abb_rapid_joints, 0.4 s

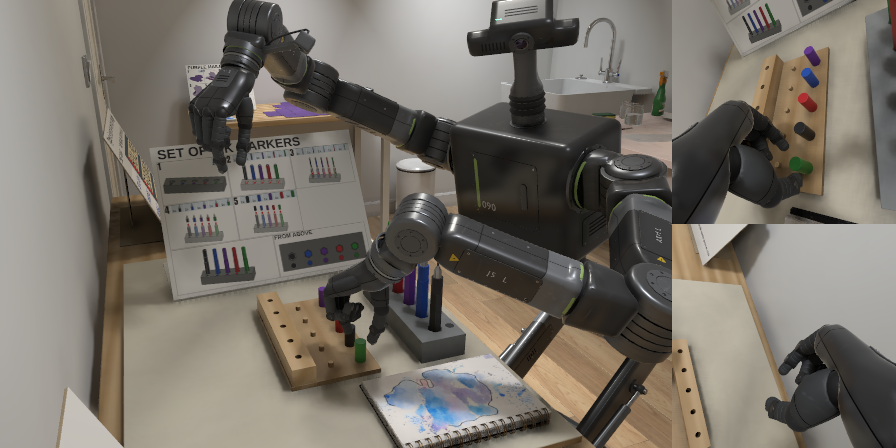R joints 130 23 -86 61 -84 79 -165, 649 -99 314, 0 0 -100, 89 45 0, 17, tips 15 25 124, 15 69 126, 6 44 74, -10 40 66, -21 39 60. L joints 87 37 -61 93 93 -75 -24, 549 90 72, 0 0 -100, -25 97 0, 17, tips 15 -25 124, 15 -70 126, 6 -43 74, -10 -40 66, -22 -39 59. Torso joints 150. Base. Camera 1026 709 536, -54 -77 -35, -81 58 -2
T_ROB_R: MoveAbsJ [129.5,22.8,-85.5,61.3,-84.0,78.7,-165.1], vmax, fine, tool0;
T_ROB_R: g_MoveTo 16.7;
T_ROB_R: Set_thumb [15.3,24.6,124.2];
T_ROB_R: Set_index [15.4,68.9,125.6];
T_ROB_R: Set_middle [6.2,43.6,74.2];
T_ROB_R: Set_ring [-10.0,40.3,65.8];
T_ROB_R: Set_little [-21.0,38.9,59.7];
T_ROB_L: MoveAbsJ [87.0,36.6,-61.5,92.5,92.6,-75.3,-24.1], vmax, fine, tool0;
T_ROB_L: g_MoveTo 16.7;
T_ROB_L: Set_thumb [15.2,-24.6,124.1];
T_ROB_L: Set_index [14.9,-69.5,125.5];
T_ROB_L: Set_middle [6.1,-43.1,73.6];
T_ROB_L: Set_ring [-9.7,-40.2,65.8];
T_ROB_L: Set_little [-21.5,-39.0,59.4];
Set_torso [150.4];
Set_base [0.0,0.0,0.0];

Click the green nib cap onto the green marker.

T_ROB_R: g_MoveTo 16.8;
T_ROB_R: Set_thumb [15.4,24.0,124.2];
T_ROB_R: Set_index [15.3,68.7,125.5];
T_ROB_R: Set_middle [6.1,43.7,74.5];
T_ROB_R: Set_ring [-10.1,40.3,65.9];
T_ROB_R: Set_little [-20.6,38.8,59.7];
T_ROB_L: MoveAbsJ [86.3,36.7,-61.6,92.6,92.3,-74.9,-24.4], vmax, fine, tool0;
T_ROB_L: g_MoveTo 17.1;
T_ROB_L: Set_thumb [15.4,-24.3,124.1];
T_ROB_L: Set_index [14.8,-69.8,125.5];
T_ROB_L: Set_middle [6.1,-43.3,73.3];
T_ROB_L: Set_ring [-9.8,-40.3,65.5];
T_ROB_L: Set_little [-20.8,-39.5,58.6];
Set_base [-0.1,0.0,0.0];
